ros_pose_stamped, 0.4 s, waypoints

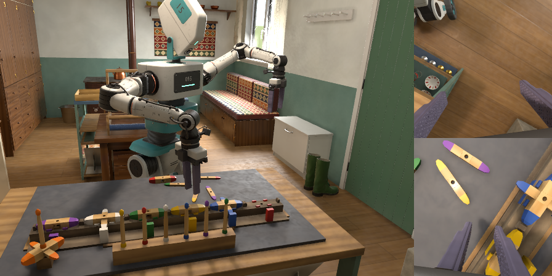R 498 -401 103, 2 7 -100, 97 -26 0, 40. L 440 419 259, 0 0 -100, 0 100 0, 128. Base. Camera 1126 -1214 630, -55 78 -31, 81 58 3
right_pose: {position: {x: 0.4976, y: -0.4015, z: 0.1033}, orientation: {x: -0.793, y: -0.608, z: -0.029, w: 0.021}}
right_gripper: {position: 0.0396}
left_pose: {position: {x: 0.4401, y: 0.4187, z: 0.2589}, orientation: {x: 0.000, y: 1.000, z: 0.000, w: 0.000}}
left_gripper: {position: 0.1280}
base: {forward: 0.0000, left: 0.0000, turn_left: 0.000}

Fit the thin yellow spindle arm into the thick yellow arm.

right_pose: {position: {x: 0.4532, y: -0.3191, z: 0.0913}, orientation: {x: -0.606, y: -0.793, z: 0.035, w: -0.046}}
left_pose: {position: {x: 0.4399, y: 0.4187, z: 0.2586}, orientation: {x: 0.000, y: 1.000, z: 0.000, w: 0.000}}
